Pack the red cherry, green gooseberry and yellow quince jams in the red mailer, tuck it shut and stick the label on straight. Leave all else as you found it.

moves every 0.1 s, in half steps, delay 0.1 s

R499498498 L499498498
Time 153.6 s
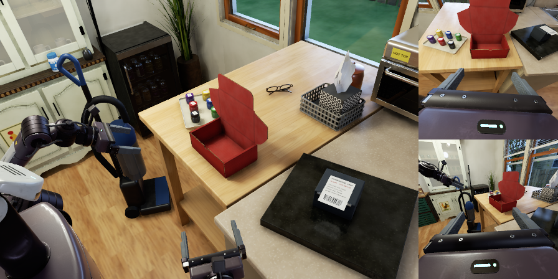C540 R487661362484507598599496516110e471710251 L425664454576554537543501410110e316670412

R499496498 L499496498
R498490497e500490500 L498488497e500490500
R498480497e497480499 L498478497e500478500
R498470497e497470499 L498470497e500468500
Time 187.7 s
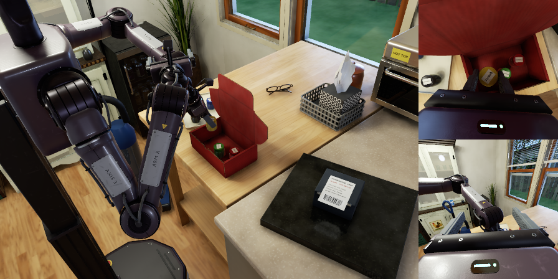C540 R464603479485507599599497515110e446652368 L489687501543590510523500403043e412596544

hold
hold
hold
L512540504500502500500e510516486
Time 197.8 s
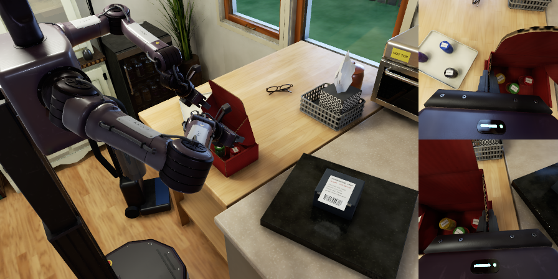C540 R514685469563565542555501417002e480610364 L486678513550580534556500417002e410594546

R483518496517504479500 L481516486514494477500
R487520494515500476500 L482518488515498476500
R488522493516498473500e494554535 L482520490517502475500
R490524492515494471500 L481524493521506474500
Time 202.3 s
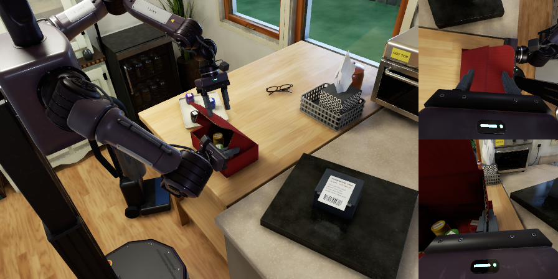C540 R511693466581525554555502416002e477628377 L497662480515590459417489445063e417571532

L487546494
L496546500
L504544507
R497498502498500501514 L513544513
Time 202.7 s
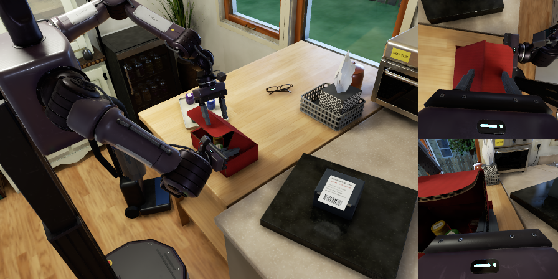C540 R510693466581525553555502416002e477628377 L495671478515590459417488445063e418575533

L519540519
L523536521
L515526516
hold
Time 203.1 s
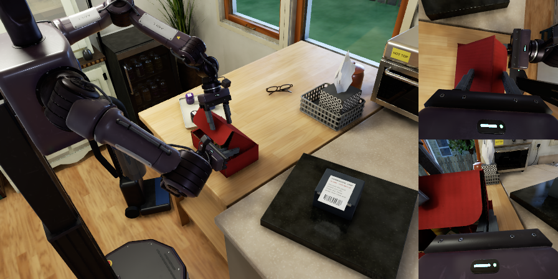C540 R511694466581525553554501416002e477628377 L499678481515590459417488445063e421581530

L499502506
L498500504501500497497
L498502504502500499496
L499502506502498499509
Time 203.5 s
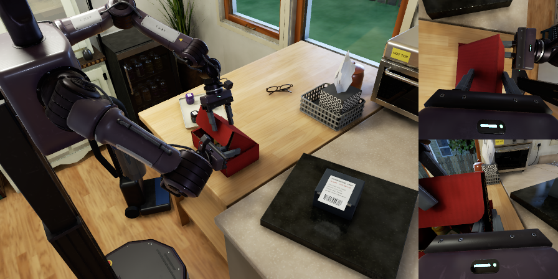C540 R510693466581526553555501416016e477628377 L500680481515590459417488445063e421582530

hold
hold
hold
hold
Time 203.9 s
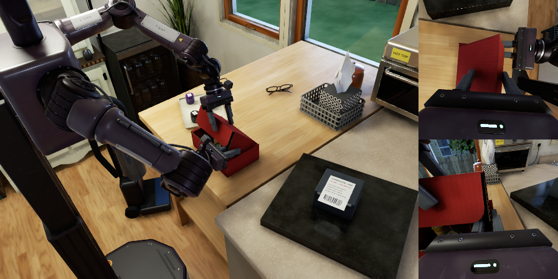C540 R510693466581526553555501416016e477628377 L500680481515590459417489445063e421582529

hold
R500498500
hold
hold
hold
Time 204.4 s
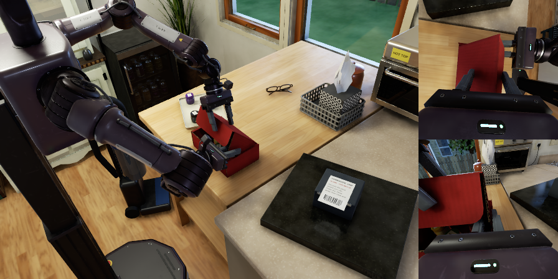C540 R511693466581526553555501416016e477628377 L500680481515590459417488445063e421582529

R474492486e488506477
R450484471e474512457
R440480463500500500500e470514453
R446480461500498500500e470508453
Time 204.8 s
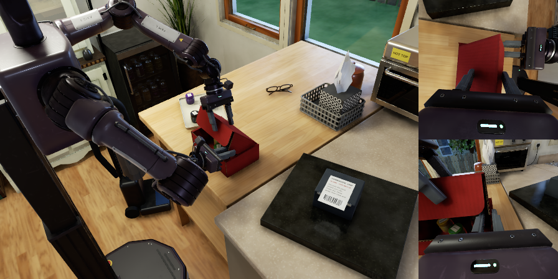C540 R504691462580526553555502416016e474630372 L500680481515590459417488445063e421582529

R473482451500492500500e474478434
R506484439500484500500e483440423 L498504504502500496500
R533486429503478501500 L490514499510500486500e496490505
R548488423505478504510 L485526495517500475500
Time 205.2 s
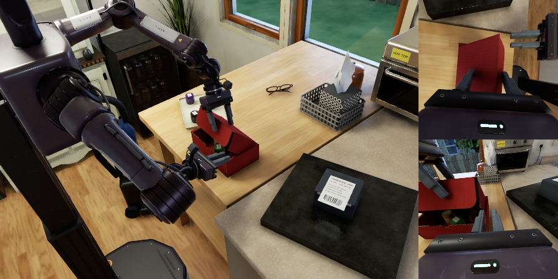C540 R501688450576526560562502421016e469624358 L499680481517590460417491445063e421582530

R554492425511484514500 L482530495521498470500
R552494430519492521500 L482530495521498470500
R550496441522500524500 L485530495519500471500
R545498452522504526500 L486530497519500474500e503520501
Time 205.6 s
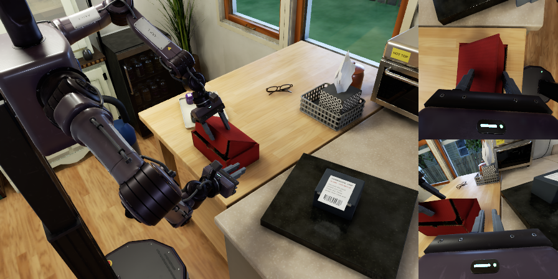C540 R513686433567527570568518429018e465606345 L496687479537589474418518445063e419580532

R543498456522506526500 L489528498516500477500e500534507
R541496457522506526500 L490526499514500481504e502540506
R542496458522506526500 L492518498504500495500
R542496458522508526500 L492512498494500509500
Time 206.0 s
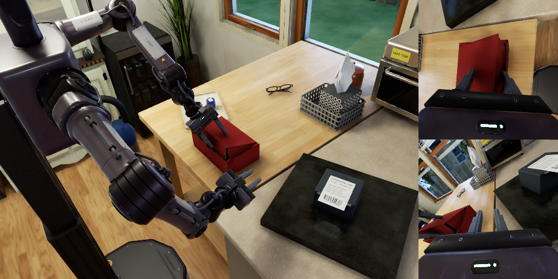C540 R523686423564528572559543431026e463601342 L494692478551584483423537448064e419585534

R542496458522508526500 L493508500488500515500
R542496458522506526500 L491508497488500518507
R542496458524506525500 L488510496486500523500
R542494458524506525500 L487514494482500528508
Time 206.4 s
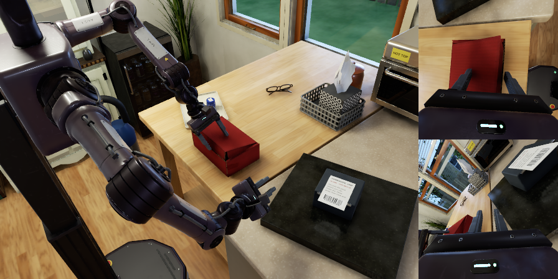C540 R533686414561528574544565438026e462599341 L493694478542588477419524446074e419587535

R543494460522506526500 L486520493481500529500
R543494460522508526500 L487520494481500526500
R543494460522508526500 L490512495488500518500
R542492461522506526500 L492498498
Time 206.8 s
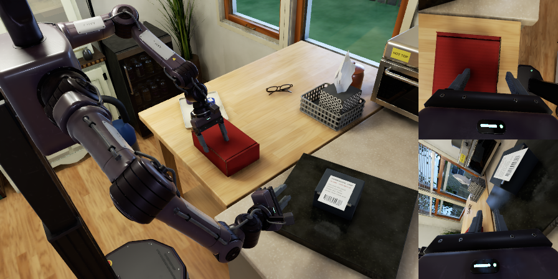C540 R544685405559527576526582450026e463600342 L492698477524591465417501444082e420592533

R540494459522506526500 L494464502
R542494458522508526500 L495428510
R543492460524508525500 L494422535
R542492461524506525500 L488436555
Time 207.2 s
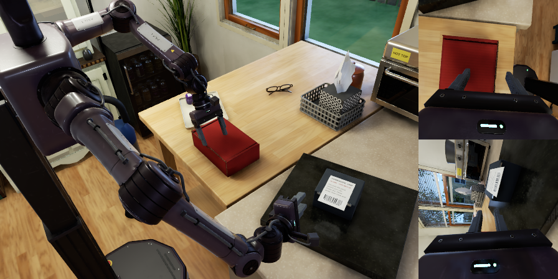C540 R554684395558526577506593464026e465605345 L491688478523591465417500444082e418587535

R543492463522506526500 L486446571
R541494464521506525500 L488454570
R522496476513504516500 L492474543
L496492512
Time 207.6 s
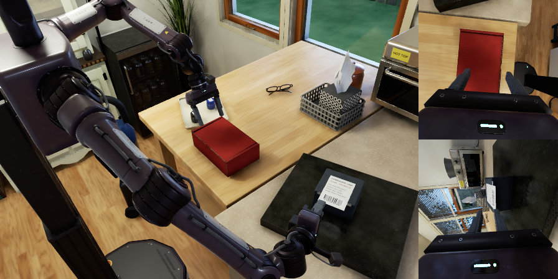C540 R563683387556524580487597480026e467616351 L489677493524590465417500444082e411578544

hold
R497496499500502500500
hold
R495496503
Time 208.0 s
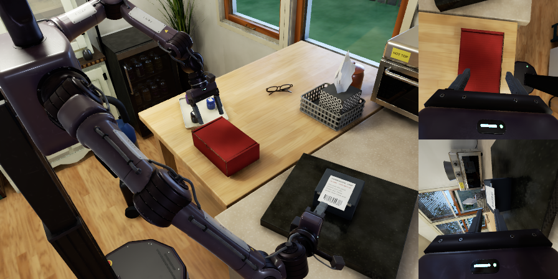C540 R564683386556524579485597481026e467617352 L489677492523591465417499444082e410578544

hold
hold
L497500502
R495496503
hold
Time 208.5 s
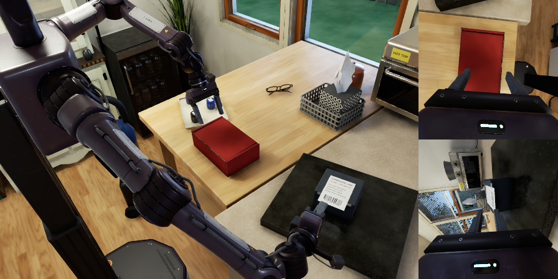C540 R564683387556524579485597481026e467617351 L489677493523591465417499444082e410578544

hold
hold
R507506510
R519516521e514554548
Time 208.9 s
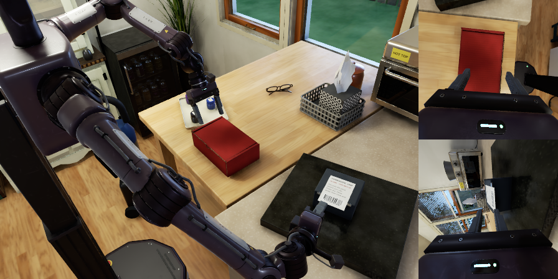C540 R564683387556524579486597480026e467617351 L489677493523591465417499444082e410578544

R525522527e514564562
R525520527499500498500e509560561
R516516525
R513508527
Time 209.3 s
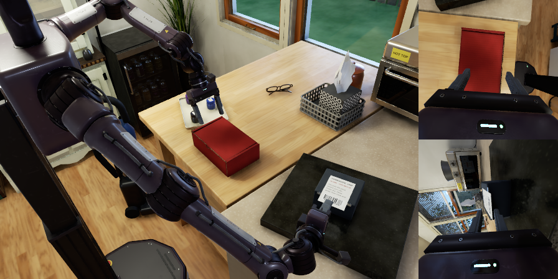C540 R570689392556524579486597480026e470628362 L489677493523591464417499444082e410578544

R513502527500500500500
R513502527500500500474
R508502519
R502498511
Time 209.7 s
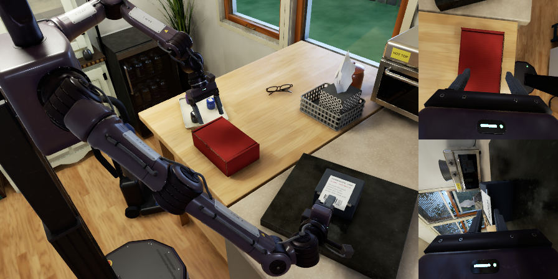C540 R574691398556524580486597480026e471632369 L489677493523591465417499444082e410578544

hold
hold
hold
hold
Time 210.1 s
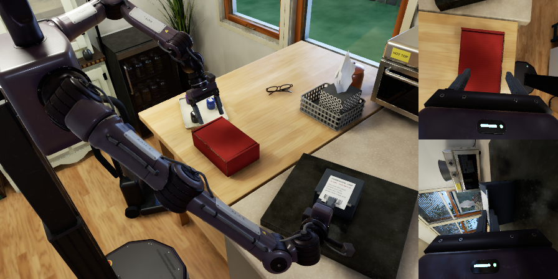C540 R575691398556524579486597480001e472633371 L489677493523591465417499444082e410578544

hold
hold
L496498500
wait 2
R491482497 L504500502500490500460
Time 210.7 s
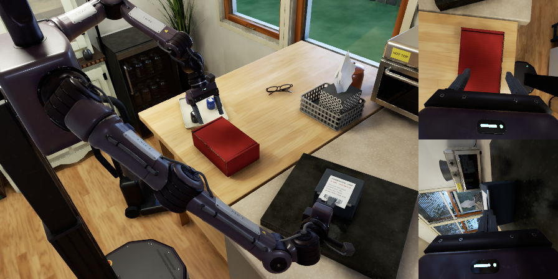C540 R575690399556523580487597481000e472633371 L489677493523591464417499444082e410578544

R487462494 L511500502500480500460
R481448496 L510498501501480497460
R475444502 L504498500501484497500
R472444509500502500500 L504498502500484500460
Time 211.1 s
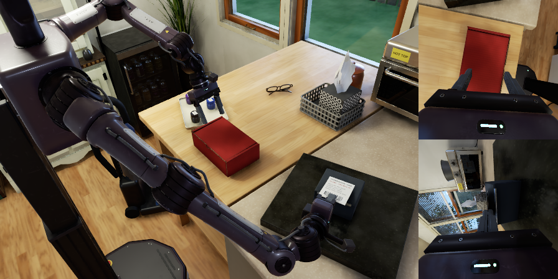C540 R574684398556524579486597480000e473623362 L492677493527591467424500435067e410579545

R465460530500504500500 L508500505500482500472
R448482555500506500500 L512500504500480500500
R434496571500506500500 L512500504500478500500
R429500577500506500500 L513500501500478500500
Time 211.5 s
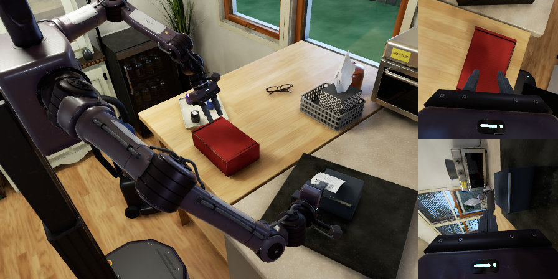C540 R566676404559524577486597481000e471605350 L494678494531591472433500426042e411580544

R425502580500508500500 L513500501500476500500
R427502578500508500500 L512500504502476499500
R428502580500508500500 L512498504501476497500
R429504582500508500500 L512498504499476498500
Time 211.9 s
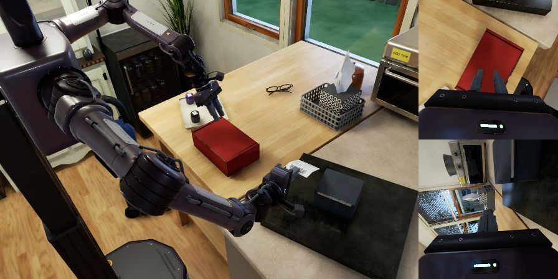C540 R551677421564524573484597482000e467600345 L497678494536591478448500415024e412582543

R429504582500508500500 L512500504500476500500
R428502580500508500500 L513502501500476500500
R427502578502510499500 L513500501502476499500
R427504578502510499500 L511498502502476499500
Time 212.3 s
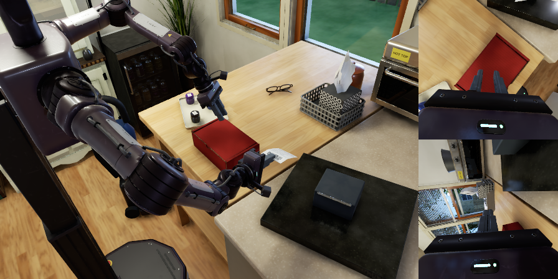C540 R535678439568525569483597482000e468603347 L501678495540591485465500406024e414584541

R428504580500508500500 L511500502500476500500
R428504580500508500500 L510500505500474500500
R430502579500508500500e526556562 L510500505500476500500e517504479
R428502580500510500500e523562573 L512500504500476500500
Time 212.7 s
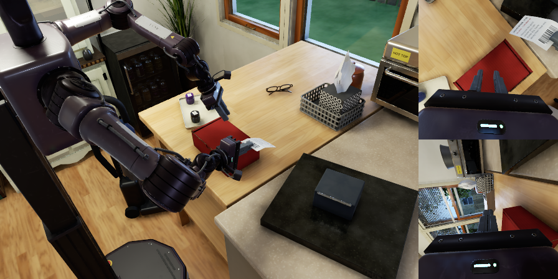C540 R520680456573524564482597484000e473613356 L504679495542591493483500401024e417586537

R428502580502510499500e515572581 L511498502502476499500
R427504578502508499500e502576587 L511498502502476499500
R427504578499508498500e486582588 L509500503500476500500
R427502578499510498500e462594582 L509500503500476500500
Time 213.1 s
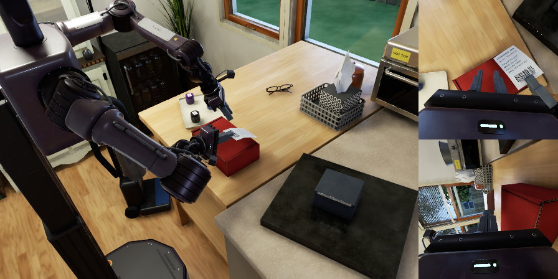C540 R505681474577524559481597486000e476628373 L508679496542591501502500400024e420586533

R440502562500508500500e454580561 L507500503502480499500
R469500530e471538528
L499498498500498500500
R499498498 L499498498
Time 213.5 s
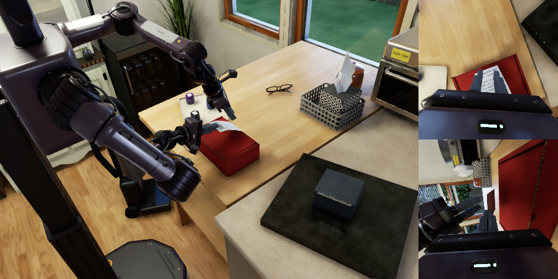C540 R493681487580525554480597486000e469643386 L510679497542590507515501401024e422588529

hold
hold
hold
R497500502
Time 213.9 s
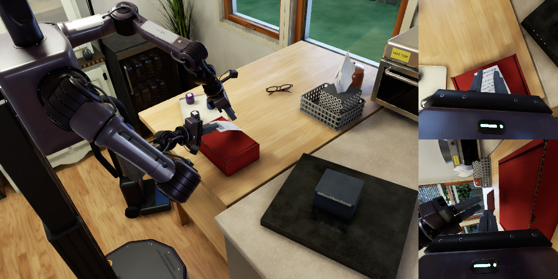C540 R494681487580524555480597486000e469643386 L510679496542591507515501401024e422588529

hold
hold
R492520498500502500500e486516500 L497518499
R485542495e468530499 L496536500
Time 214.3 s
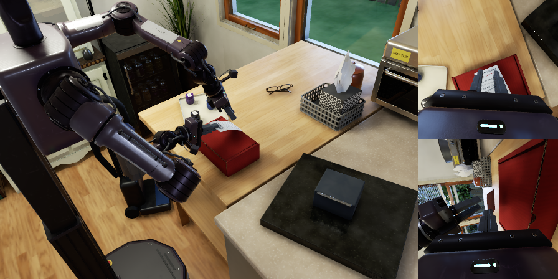C540 R494682487580524555480597486000e469643386 L510679497542591507515501401024e422588529

R482544495e465528494 L493542500499500498500
R484534494e467522490 L493542500
R486528493e474518493 L496542500
R490524495e482512498 L497540499
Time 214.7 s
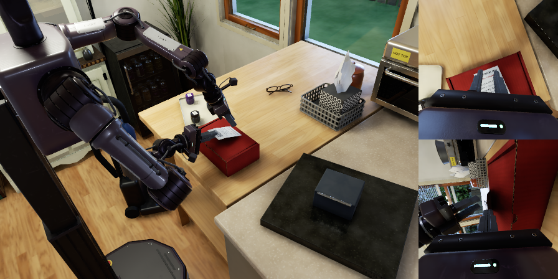C540 R491691486581524554480597487000e461649384 L509688497542590507515500401024e423593528

R494512499e490506499 L496534500
R497502499500500500512 L496526500
L496520500
R496498500 L496518500
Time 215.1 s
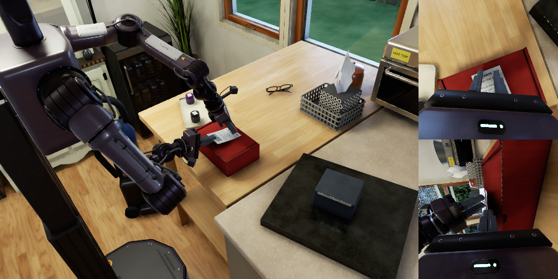C540 R490694485581524554480597487000e459651384 L509696496542590507515500401024e423598526

L496510500
hold
hold
hold
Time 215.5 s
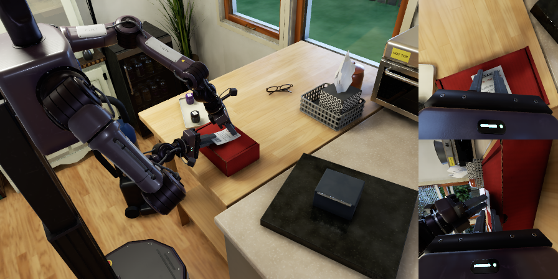C540 R490694485581524554480597487012e459651384 L509697496543590507515500401024e423599526

hold
hold
hold
hold
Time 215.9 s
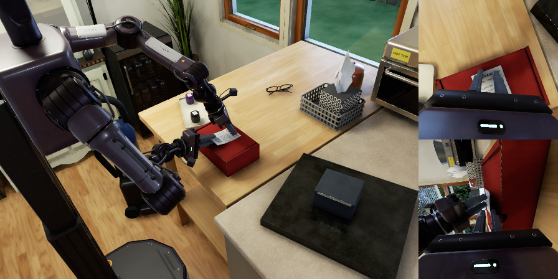C540 R490694485581524554480597487012e459651384 L509697496543590507515500401024e423599526

R503500501
hold
hold
hold
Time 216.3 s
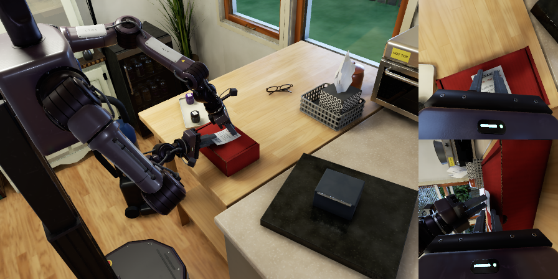C540 R490694485581524554480597487012e459651384 L509697496543590507515501401024e423599526

R479494485e482508483
R464488466e465512461 L496506500
R484484446e468498435 L491492497
R516480430e488474422 L482480490498500501500
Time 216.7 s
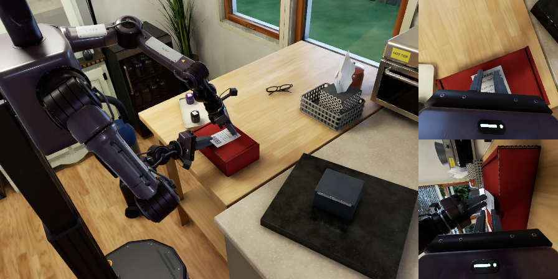C540 R486693480581525554479597487012e455652379 L509697496542590507515500401024e423599526

R534478421 L469480477
R541478421 L455496472
R544478421 L465514480
R540480426 L484524494
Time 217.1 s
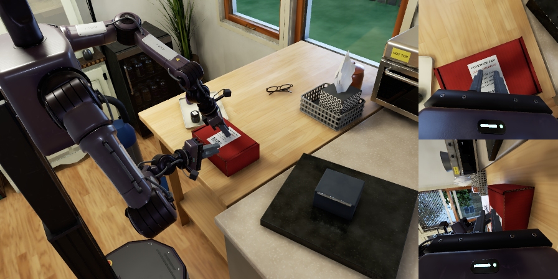C540 R495688462581524554480597487012e455643362 L502696491542590506515500401024e422597529

R524486456 L493518500
R506494487 L494506499
L488492496
L479480490
